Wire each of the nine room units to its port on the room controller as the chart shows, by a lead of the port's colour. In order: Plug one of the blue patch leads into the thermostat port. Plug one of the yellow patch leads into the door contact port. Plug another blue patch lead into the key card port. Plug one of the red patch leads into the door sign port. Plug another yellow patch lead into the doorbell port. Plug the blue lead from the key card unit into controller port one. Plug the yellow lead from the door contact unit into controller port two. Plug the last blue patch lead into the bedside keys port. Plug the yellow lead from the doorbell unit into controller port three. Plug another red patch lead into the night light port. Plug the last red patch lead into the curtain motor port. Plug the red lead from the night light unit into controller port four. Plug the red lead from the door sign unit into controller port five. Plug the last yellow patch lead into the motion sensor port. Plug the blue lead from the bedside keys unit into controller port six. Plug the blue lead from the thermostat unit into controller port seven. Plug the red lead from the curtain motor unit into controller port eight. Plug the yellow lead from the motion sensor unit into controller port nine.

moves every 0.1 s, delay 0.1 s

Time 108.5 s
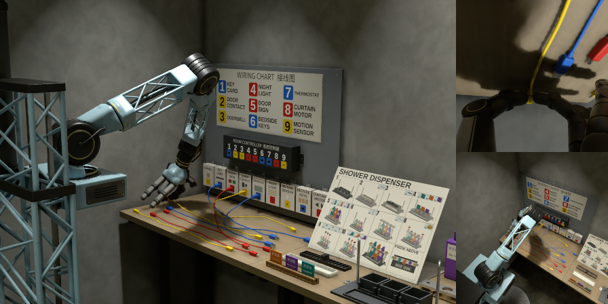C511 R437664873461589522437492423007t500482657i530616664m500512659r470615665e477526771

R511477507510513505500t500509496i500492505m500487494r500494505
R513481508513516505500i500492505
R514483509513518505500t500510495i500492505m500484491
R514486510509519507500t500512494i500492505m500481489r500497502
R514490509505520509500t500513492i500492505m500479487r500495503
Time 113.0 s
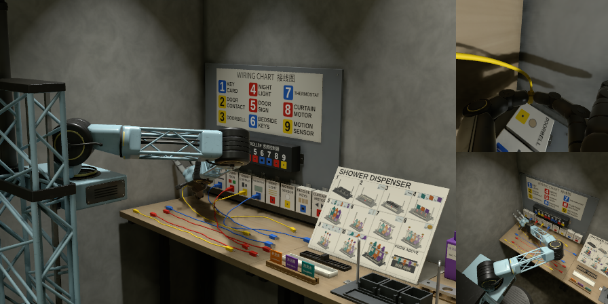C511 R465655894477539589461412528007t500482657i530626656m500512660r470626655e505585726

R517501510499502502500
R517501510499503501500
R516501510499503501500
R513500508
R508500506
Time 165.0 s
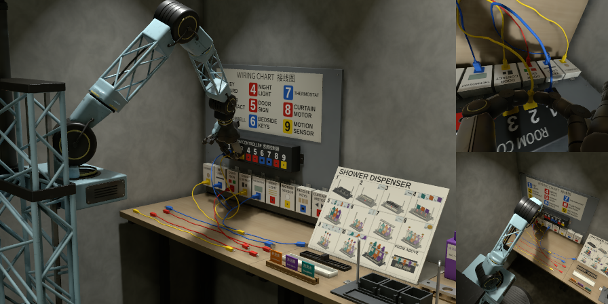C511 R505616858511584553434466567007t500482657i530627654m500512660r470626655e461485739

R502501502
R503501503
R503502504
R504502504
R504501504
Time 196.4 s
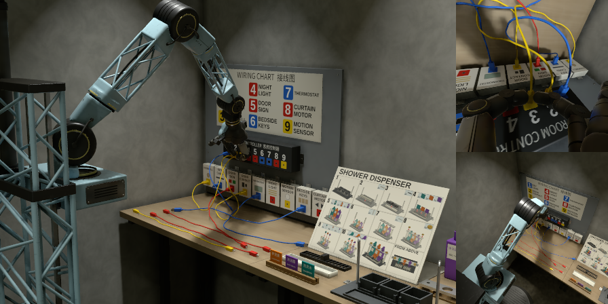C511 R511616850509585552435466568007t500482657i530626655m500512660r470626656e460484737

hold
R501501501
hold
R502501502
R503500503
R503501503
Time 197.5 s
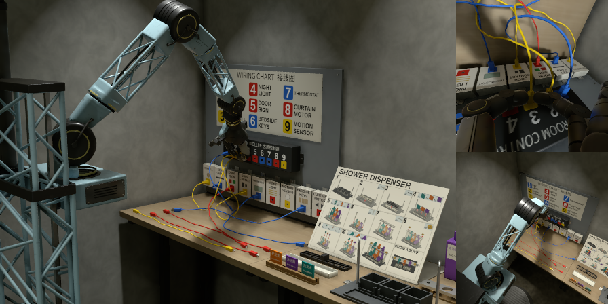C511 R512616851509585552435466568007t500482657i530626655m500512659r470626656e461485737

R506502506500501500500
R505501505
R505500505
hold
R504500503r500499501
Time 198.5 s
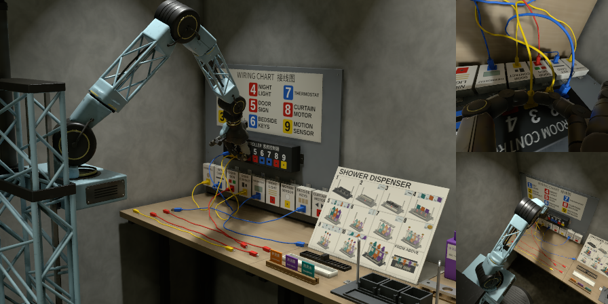C511 R512616851510585552434466567007t500482657i530626655m500512659r470626656e461485737

hold
hold
Rt500504498m500493497
Rt500499500m500499500
Rm500501500
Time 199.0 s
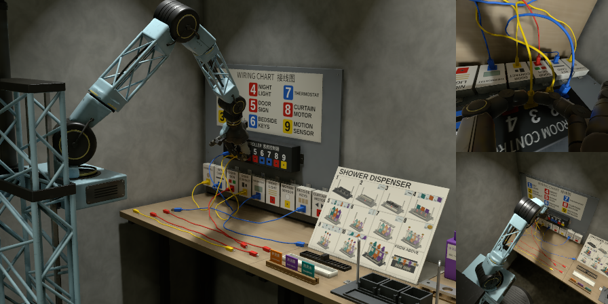C511 R512616851509585552434466567009t500481657i530626655m500513660r470626656e461485738

hold
Rt500499500
Rm500501500
Rt500495500m500505499
Rt500492501i500499501m500509500
Rt500494500r500499501
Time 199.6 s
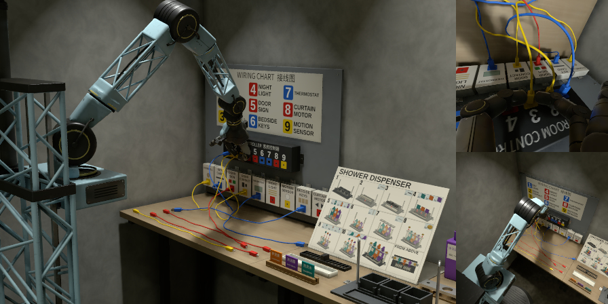C511 R512616851509585552434466567016t500478657i530626656m500517659r470626656e461485738

Rt500498500m500504500r500498502
Rt500501500i500499501m500501500
hold
Rr500498502
Rr500497502
R501500501r500498502
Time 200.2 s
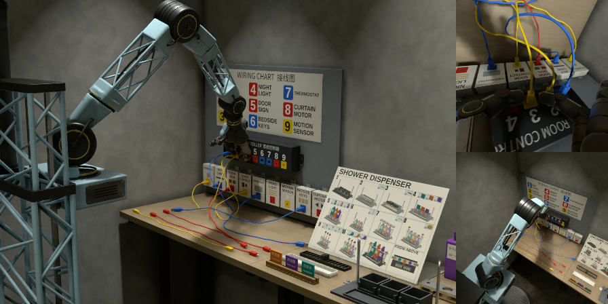C511 R512616852509585552434466567024t500475657i530625657m500522660r470626656e461485737

R501500500r500497502
R501500500
hold
Rr500497503
Rr500498502
Rr500496504
R499497497r500497503
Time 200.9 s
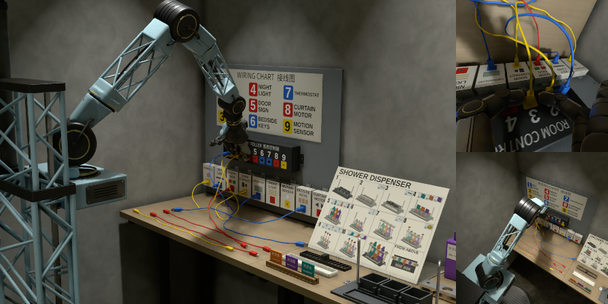C511 R512616851509585552434466567024t500475657i530625657m500522660r470625656e461485738

R495491491
R494487478499505501500
R497486462498510500500r500500499
R504490450498515499500r500502498
R512496444497520498500
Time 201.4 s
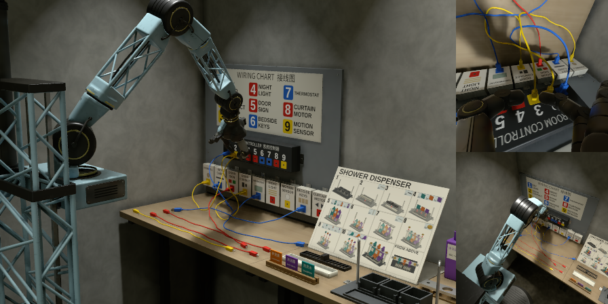C511 R511611840515586550441467574024t500475657i530625657m500522660r470622659e451475731

R518501441496523498500
R520502441496524499500
R519504441495524499500
R519506440495524499500
R517510442495524498500e478495520
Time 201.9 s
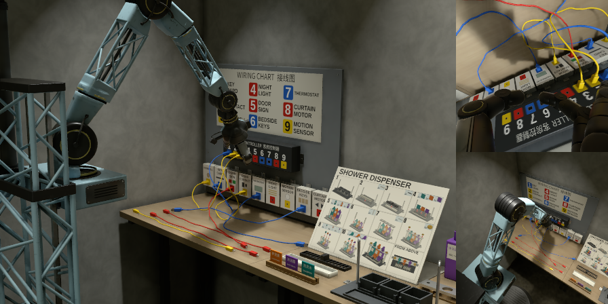C511 R521612808534587535476472593024t500475657i530625657m500522660r470625657e435467734

R516515441495525499500e485500523
R515520442494525499500e490504529
R513524445494524500500
R511529444494524500500
R510534445495524500500
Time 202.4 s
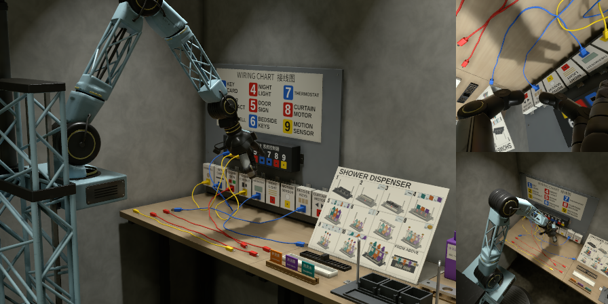C511 R528622777544589511519479596024t500475657i530625657m500522660r470625657e433469746

R509537446495524500500
R507542446495524501500
R506544447495524501500
R505545448495524502500
R505544451495522502500
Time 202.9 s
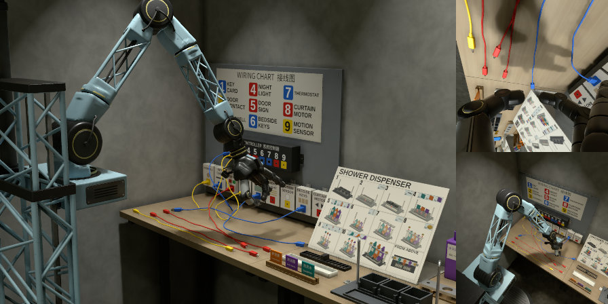C511 R532643748541590486558486580024t500475657i530625657m500522660r470625657e444485765

R505542456496519502500
R503536467497514501500
R502528482498508500500
R500519494
hold
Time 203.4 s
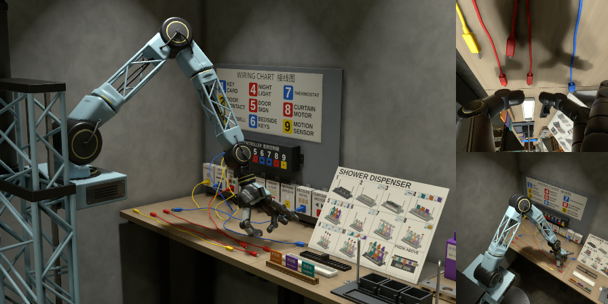C511 R534662731533590473578491562024t500475657i530625657m500522660r470625657e457501772

R499502500
hold
hold
R502508501500503500500
R504516502500505500500
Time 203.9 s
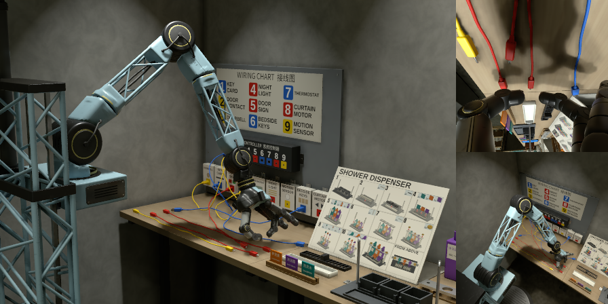C511 R534663731533590472578491562024t500475657i530625657m500522660r470625657e457502774

R504519502500504500500
R502516501500503500500
R500513500
R500511501
R500506500
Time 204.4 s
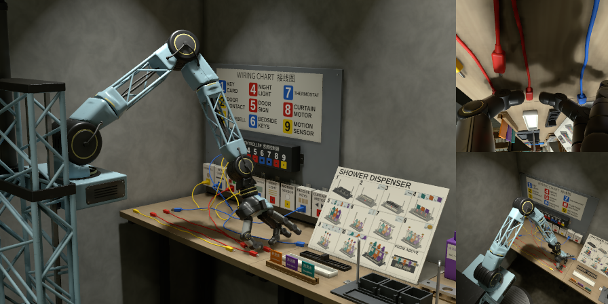C511 R535672732531590470581491557024t500475657i530625657m500522660r470625657e461510777

hold
R500501500t500500501
hold
Rt500501501m500499500
Rt500504501m500495500
R500502500t500504501
Rt500504501m500495501
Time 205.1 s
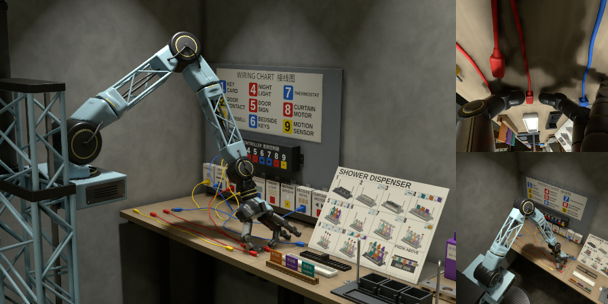C511 R535673732531590470581491558019t500477657i530625657m500520660r470625657e461510777

Rt500503501m500495501
Rt500503501m500495500
Rm500494500
Rt500499500m500498498r500499501
Rt500501499i500496504m500495497r500493506
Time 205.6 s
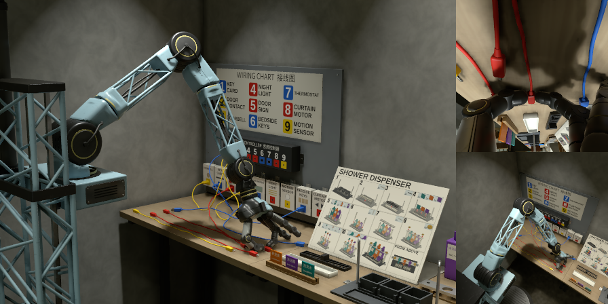C511 R535673732531590470581491558011t500480657i530625657m500514661r470624657e461510777

Ri500492507
Rt500503499i500491507r500492506
Ri500491507m500495498r500492506
Rr500492506
Ri500492506r500492505
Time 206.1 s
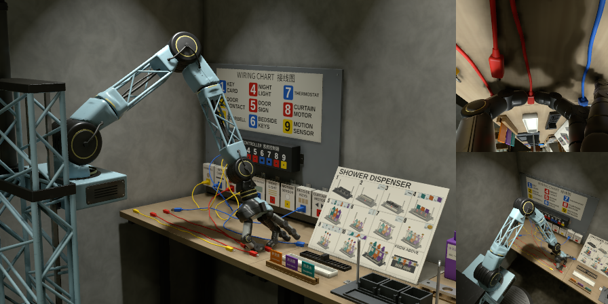C511 R535673732532590471581490558010t500480657i530619662m500514660r470613666e462510777

Rr500492505
R500500499t500504499i500492506m500493496r500493504
R500493499t500510496m500484491r500497502
R500485500t500515492m500476484r500497501
R501476501501498502500t500515492i500493505m500475484r500495503
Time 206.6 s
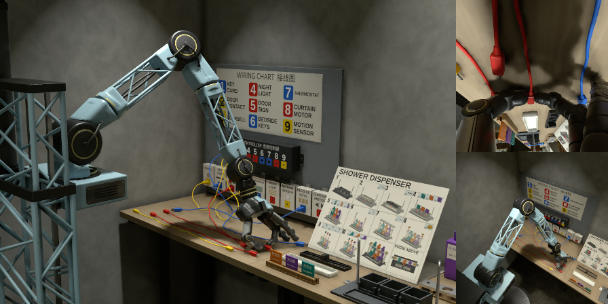C511 R535670732532590471581490558008t500482657i530612668m500513660r470604672e460508776

R504472503503495503500t500511494i500493505m500481488r500491504
R506475504505492505500t500508496i500493504m500486492r500491504
R508480507507490506500t500509495i500497502m500484490e508471449
R509483508508489506500t500512493m500480487e510475445
R509485510509488507500t500514492i500499500m500477485r500500501e511480445
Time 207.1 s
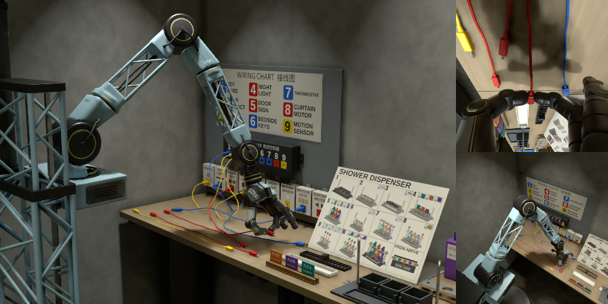C511 R538658735528595483573491568008t500482657i530605672m500513660r470594676e461493755

R509486511508486507500t500516491i500501499m500474483e510485447
R507488518507483507500i500500499m500474482e509489453
R504490526506480505500i500497501e507492461
R500493534505478503500i500495503e505496474
R497496539503477501500i500494503e503498485
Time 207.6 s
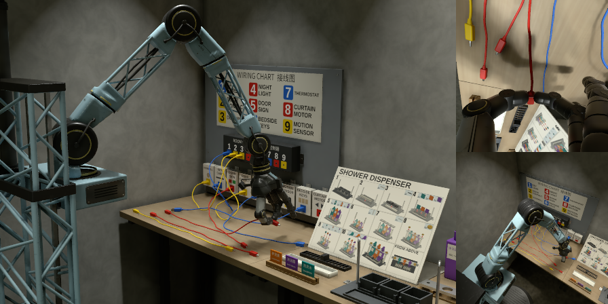C511 R541652747521598501548489587007t500482657i530602673m500513660r470594677e464487736

R494499541502477499500
R492501542501477497500
R491503543501478496500i500497501r500500499
R490503545502478495500
R489504544502478495500
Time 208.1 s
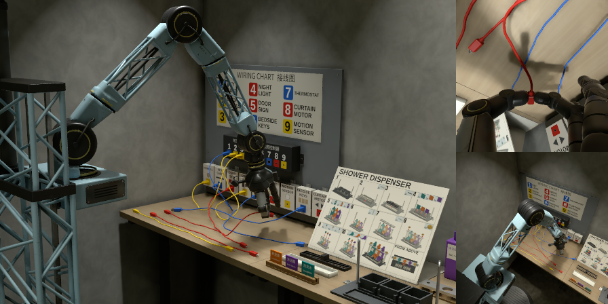C511 R537652770523597511507487599007t500482657i530595676m500513660r470594676e465488736

R489504544502477494500
R488505546503477494500
R488505545503478494500
R489505544504478495500
R489505545504478495500
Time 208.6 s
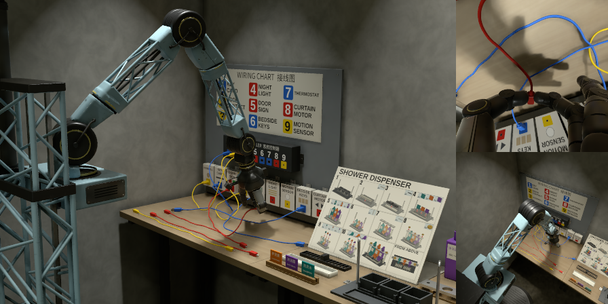C511 R531655794526593525465485592007t500482657i530595676m500513660r470594676e468491738

R491504540505480495500
R493504537505482496500
R499502529503487498500
R505502520502493499500
R506500512
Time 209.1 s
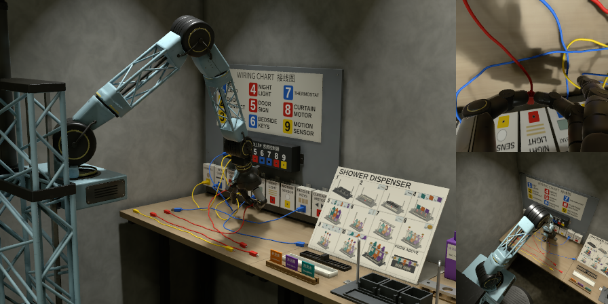C511 R529656812523590537440483578007t500482657i530595676m500513660r470594676e474497736

Ri500499500m500475483
R501500500501500500500t500513493i500497501m500477486r500498501
Rt500510495i500494502m500482490r500494503
Rt500508497i500497502m500486493r500496502
Ri500500501r500499500
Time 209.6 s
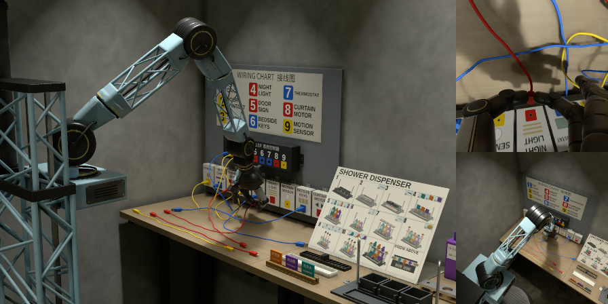C511 R530656813523590538440483578008t500482657i530590678m500513660r470590678e475498736

Ri500507497r500507497
Ri500517491r500517491
Ri500517491r500517491
Ri500516490r500516490
Ri500516489r500516489
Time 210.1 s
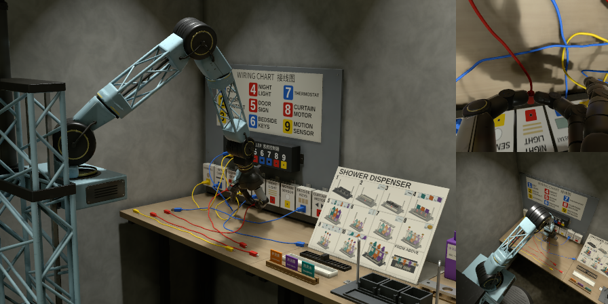C511 R530656813523590538440483578008t500482657i530609669m500513661r470608668e475498735

Ri500515488r500512491
Ri500512491r500508494
Ri500507494r500505496
hold
hold
R505499505
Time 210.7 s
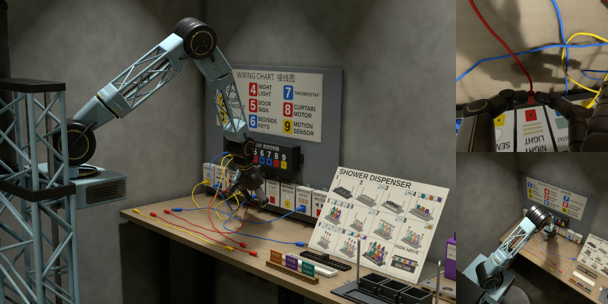C511 R530656813523590538440483578008t500482657i530626656m500513661r470622658e475498735

R511499510500499500500
R515499513500498500500
R517499512
R516498513
R514498513501499499500
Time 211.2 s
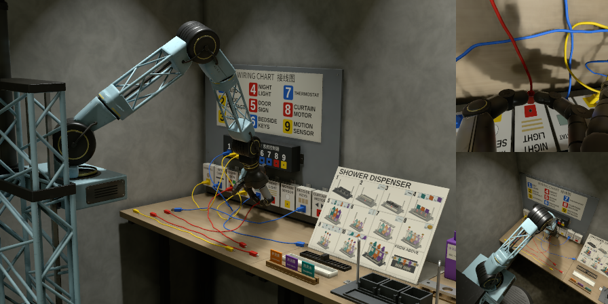C511 R536656818522590538438483577008t500482657i530626656m500513661r470622658e478503736

R511499510
R508500505
R504500504501501499500
R502500503
R502499503500502500500r500499501
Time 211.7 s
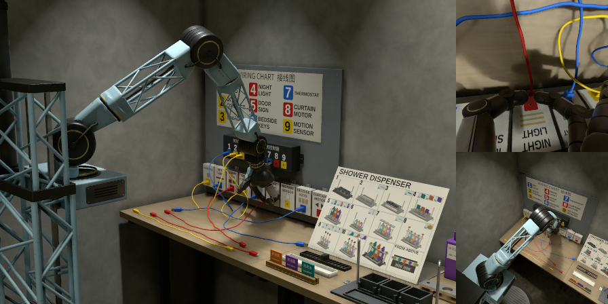C511 R540656822523589539437482576008t500482657i530626656m500513661r470623658e480505736

R503498503498502502500r500497504
R503498503498501502500r500495505
R504500503500500500500r500496504
Rr500502498
Rr500506495
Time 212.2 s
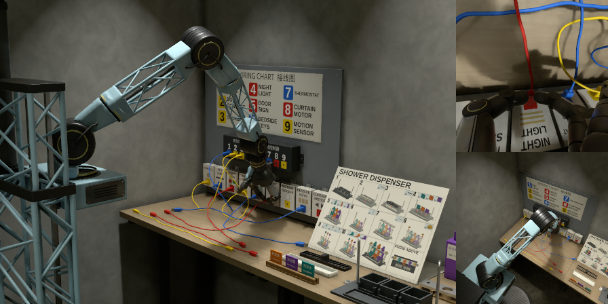C511 R541655822521589540435483574008t500482657i530626656m500513661r470621660e481506734

hold
R502500503
hold
R502500504
R503500504
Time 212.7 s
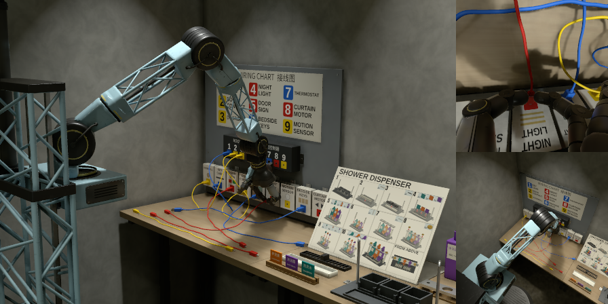C511 R541656822522589539436483574008t500482657i530626655m500513661r470624658e481506735

R504501505
R504501505
hold
hold
hold
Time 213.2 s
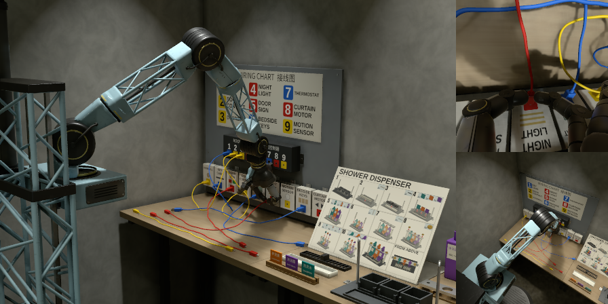C511 R541656823522589540435483574008t500482657i530626655m500513660r470626656e481507735

R504499504
R504499505
R505500505
R505500506
hold
hold
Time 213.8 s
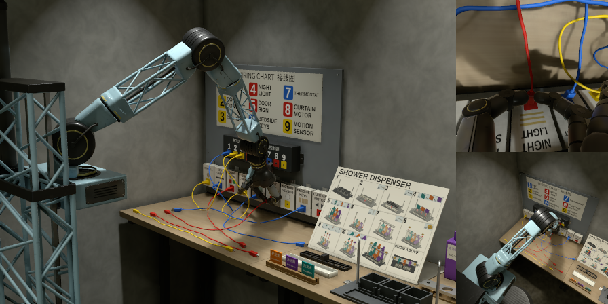C511 R542656823522589540435483574008t500482657i530626655m500513660r470626656e482507735

Rr500501499
Rr500501498
Rr500502498
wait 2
R502500503t500500501i500499501m500503500r500498502
R500500501t500496501m500508500
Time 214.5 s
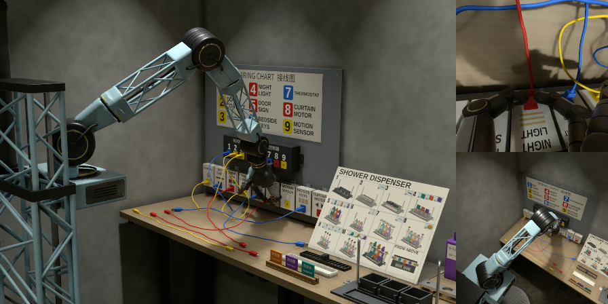C511 R542656823522589540435483574008t500482657i530626655m500513660r470626655e481507735

R500500501t500493501m500511499r500498502
Rt500492501i500499501m500510499r500498502
Rt500496500m500503500r500498502
Rm500499500
R500500500499501501500t500501499r500498502
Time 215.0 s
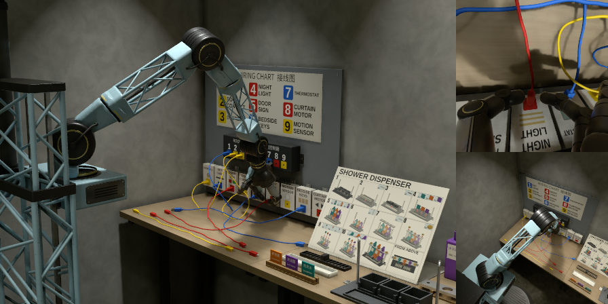C511 R541656823522589540435483574026t500475658i530625657m500524660r470625656e481506735

R498501499500499500500t500501500
R497502498500498500500r500499501
R496501498500497500500
R496501497500497500500r500500499
R496501496501496499500
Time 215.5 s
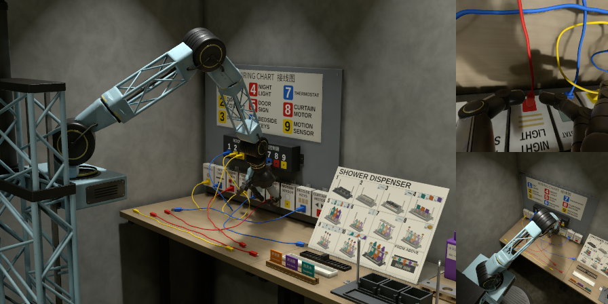C511 R540656822520589541432483571024t500476658i530625657m500522660r470624658e483507732

R496501497501496499500r500502498
R497501497501496500500
R497501497500496500500
R498501496500496500500
hold
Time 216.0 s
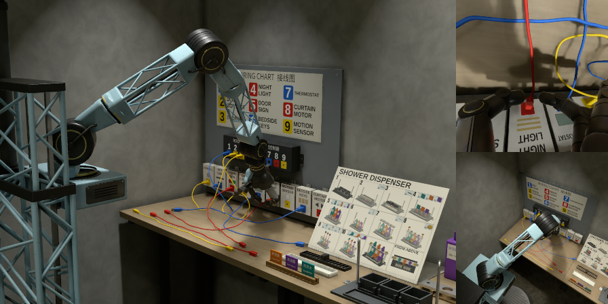C511 R538657820518588543426483565024t500476658i530625657m500522660r470623659e485509726

R499500500
hold
hold
Rt500502500m500499500r500502498
Rt500505500m500495500
hold
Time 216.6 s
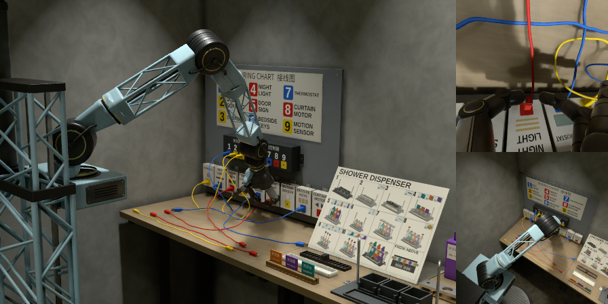C511 R538657820517588543426483565020t500477658i530625657m500521660r470622659e485509726

Rt500504500m500495500
Rt500503500m500495500
Rt500503500m500495500
Rt500503499m500495500
Rt500504499m500495500
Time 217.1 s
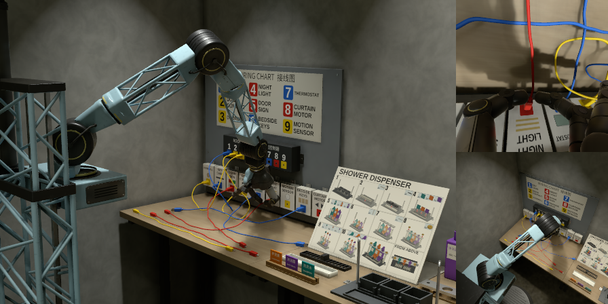C511 R538657820517588543426483565008t500482658i530625657m500513660r470622660e485509726

Rt500504500m500495500
Rt500504500m500495500
Rt500504500m500495500
Rt500499500m500495500
Rm500494500
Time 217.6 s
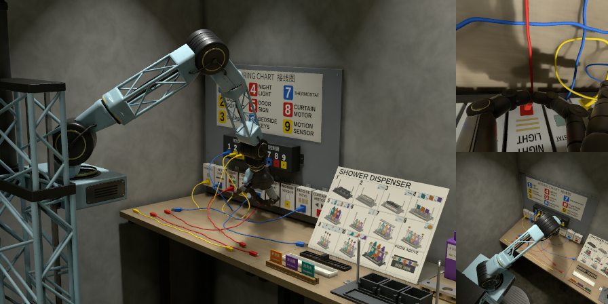C511 R538657820517588543426483565000t500486659i530625657m500508661r470622660e485509726

Rt500504497i500499501m500494496r500502498
Ri500497503r500501499
Rt500506497i500496503r500500499
R500500500t500505498m500495497r500500499
Ri500498502r500501499
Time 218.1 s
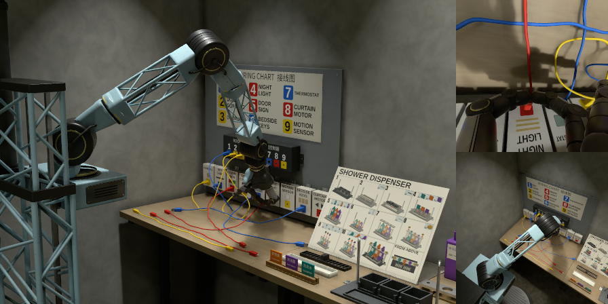C511 R538657820517588543426483565000t500486658i530620660m500507660r470618663e485509726

Ri500497502
hold
Ri500499500
R501499501
hold
R502500502
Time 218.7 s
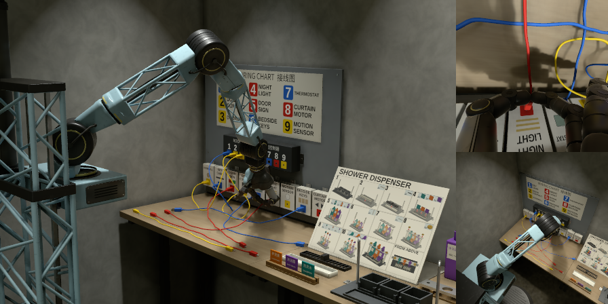C511 R538657820517589543426483565000t500486658i530614666m500507660r470617663e485509726

R503500502
R503499503
R504498503
R504499504t500505498i500506495m500493497r500503498
R505500504t500506497i500505496m500492496r500502498
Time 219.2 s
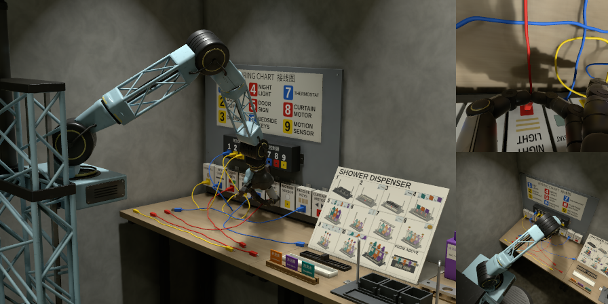C511 R538657821517589543426483565000t500486658i530614666m500507660r470617663e485509726

hold
R506498504m500491495r500499500
R506498505t500507496i500503498m500490494r500496503
R506499506i500502498m500489494r500495504
R507499506
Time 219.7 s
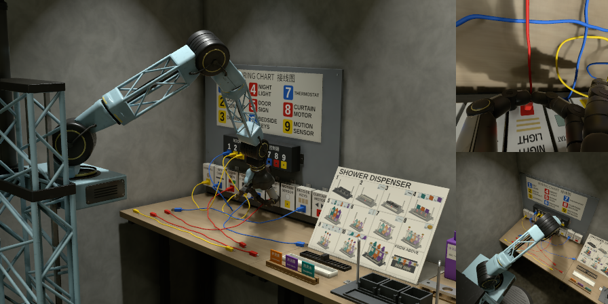C511 R539657821517589543426483565000t500486658i530617664m500507660r470616664e486510726

Rt500508496i500499500r500496503
R505499505t500505498i500496503m500493497r500498501
Rt500504498i500497502m500494497r500501499
Ri500499500r500503498
hold
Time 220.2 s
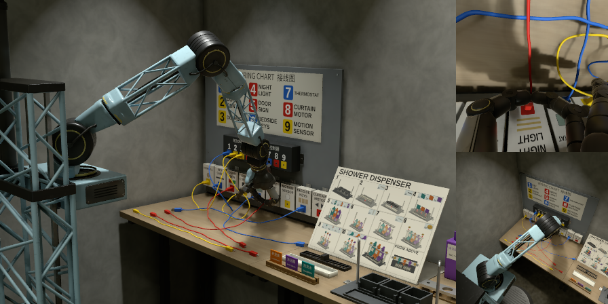C511 R539657821517589543426483565000t500486658i530614665m500508660r470615665e486510726

R504499504i500503498r500503498
R501500502t500501499i500504497m500499499r500503497
R499501501t500494500i500506495m500508500r500506495
R498501500t500490501i500508494m500513500r500508493
R498500499t500489502i500506496m500514501
R498498498t500493500i500503497m500508501r500504497
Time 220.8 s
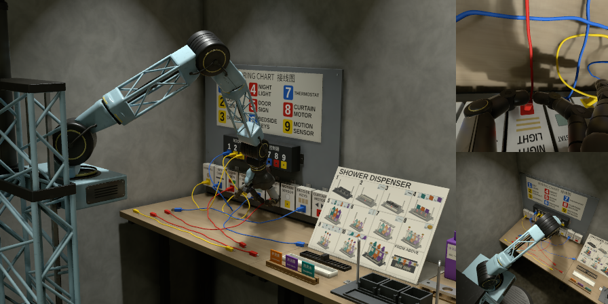C511 R539658821517588543426483565013t500480658i530623658m500517660r470622659e486510726

R498497498t500497499
Ri500501499
hold
hold
hold
Rt500502501m500498500
